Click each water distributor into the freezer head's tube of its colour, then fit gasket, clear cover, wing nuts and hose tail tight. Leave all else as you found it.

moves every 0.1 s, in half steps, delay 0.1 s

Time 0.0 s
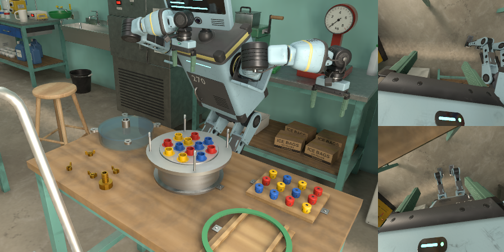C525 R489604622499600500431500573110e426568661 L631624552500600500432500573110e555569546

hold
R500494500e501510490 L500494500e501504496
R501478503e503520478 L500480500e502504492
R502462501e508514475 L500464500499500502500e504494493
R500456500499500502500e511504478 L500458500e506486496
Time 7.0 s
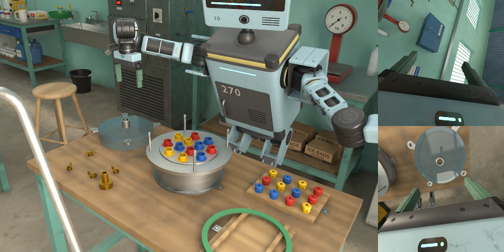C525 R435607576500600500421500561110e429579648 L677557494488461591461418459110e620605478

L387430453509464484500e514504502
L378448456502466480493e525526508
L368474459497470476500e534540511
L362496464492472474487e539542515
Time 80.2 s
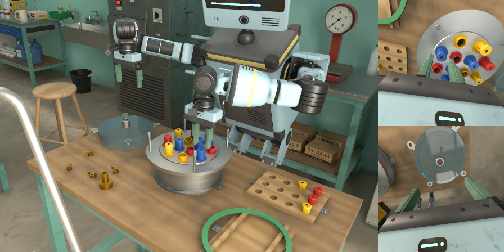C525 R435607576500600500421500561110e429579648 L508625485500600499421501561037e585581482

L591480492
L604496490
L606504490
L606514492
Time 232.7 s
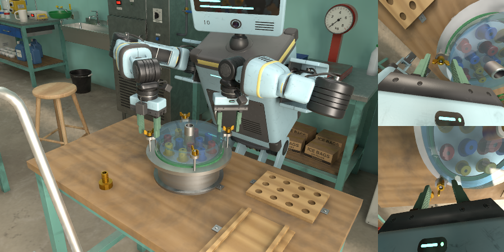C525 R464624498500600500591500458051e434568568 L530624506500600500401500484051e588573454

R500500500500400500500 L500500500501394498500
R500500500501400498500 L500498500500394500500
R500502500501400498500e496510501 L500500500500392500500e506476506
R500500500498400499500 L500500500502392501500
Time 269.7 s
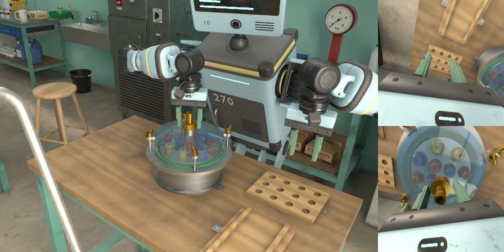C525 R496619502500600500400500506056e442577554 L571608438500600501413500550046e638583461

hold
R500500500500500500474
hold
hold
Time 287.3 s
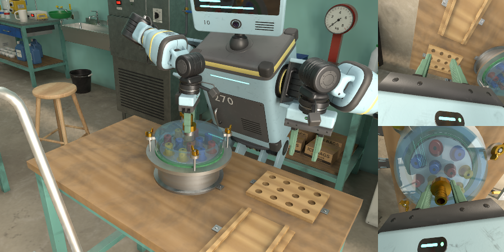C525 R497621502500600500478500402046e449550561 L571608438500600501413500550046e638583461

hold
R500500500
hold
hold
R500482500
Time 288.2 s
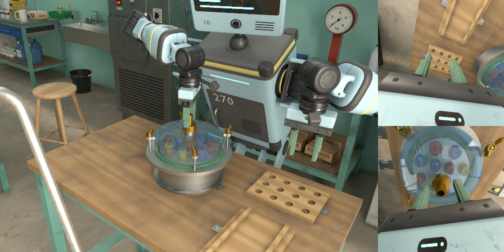C525 R496613502500600500475500403057e450547562 L571608438500600501413500550046e638583461

R477420518
R455438534
R438458547
R433470552e451508560
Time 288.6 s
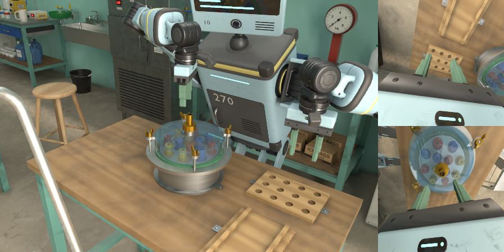C525 R492597506500600500475500403064e448542570 L571608438500600501413500550046e638582461

R438476547e454516552
R455484536e466514539
R469490524
R486494512
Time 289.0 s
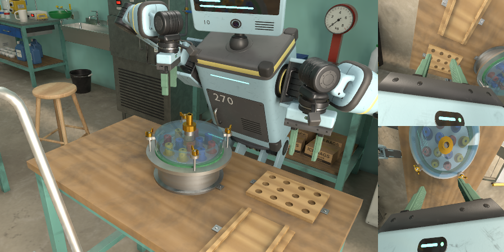C525 R479592516500600499475499403079e439544581 L571608438500600501413500550046e638582461

hold
hold
hold
hold
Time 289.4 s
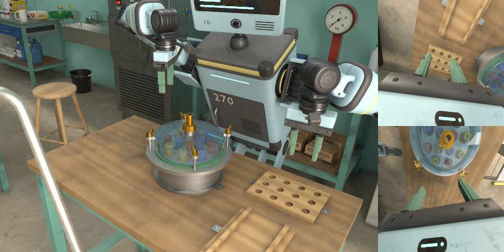C525 R477591518500600500475500403079e438544583 L571608438500600501413500550046e638582461

hold
hold
hold
hold
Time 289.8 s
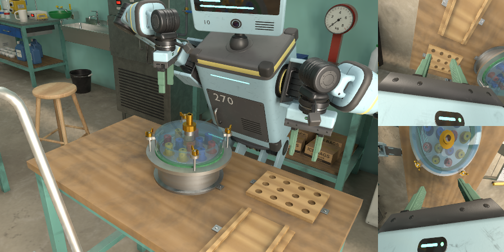C525 R477591518500600500475500403079e438544583 L571608438500600501413500550046e638582461

hold
hold
hold
hold
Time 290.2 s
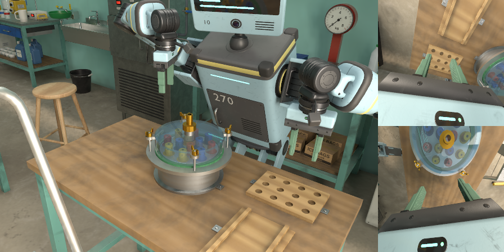C525 R477591518500600500475500403079e438544583 L571608438500600501413500550046e638582461

done
